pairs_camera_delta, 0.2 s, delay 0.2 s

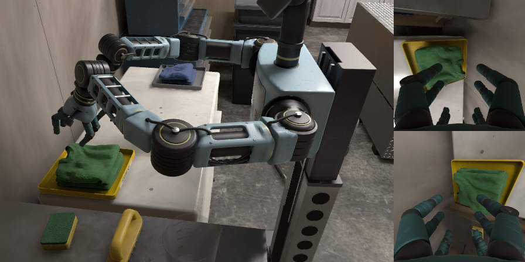R -345 -67 1009, -48 78 41, 88 46 16, 60, tips 19 -38 131, 19 38 131, -19 38 131, -19 -38 131. L -358 5 917, -45 67 59, -88 -45 -16, 60, tips 18 38 131, 19 -38 131, -19 -38 131, -19 38 131. Base. Camera 764, 1 -81 -59

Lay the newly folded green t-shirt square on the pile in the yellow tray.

R: position x=+29 y=-13 z=+16 rotation rx=+0.5 ry=+1.1 rz=-1.5 grip=+52 thumb thumb_x=+0 thumb_y=-28 thumb_z=+0 index index_x=+0 index_y=+28 index_z=+0 middle middle_x=+0 middle_y=+28 middle_z=+0 ring ring_x=+0 ring_y=-28 ring_z=+0 | L: position x=+28 y=-7 z=+8 rotation rx=+0.0 ry=+1.2 rz=-1.7 grip=+52 thumb thumb_x=+0 thumb_y=+28 thumb_z=+0 index index_x=+0 index_y=-28 index_z=+0 middle middle_x=+0 middle_y=-28 middle_z=+0 ring ring_x=+0 ring_y=+28 ring_z=+0 | base forward=+0 left=+0 turn_left=+0.0
